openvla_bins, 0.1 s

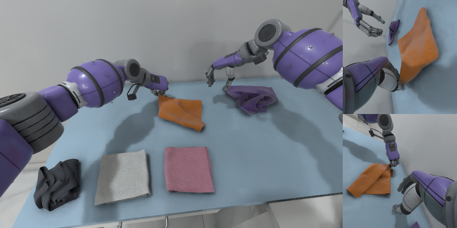R 181 -112 567, 0 70 71, -83 -41 39, 41, tips 15 19 124, 21 74 125, 4 75 125, -12 74 122. L -58 -93 667, -10 25 96, -98 13 -13, 0, tips 14 -38 126, 20 -54 127, 4 -51 126, -13 -47 122. Base. Head -6 46. Camera 1269, 0 -70 -72

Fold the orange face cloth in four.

128 128 128 128 128 128 107 128 128 128 128 128 128 128 128 128 128 128 128 127 127 126 126 128 125 0 128 128 128 128 128 128 128 128 128 128 128 128 128 128 128 128 128
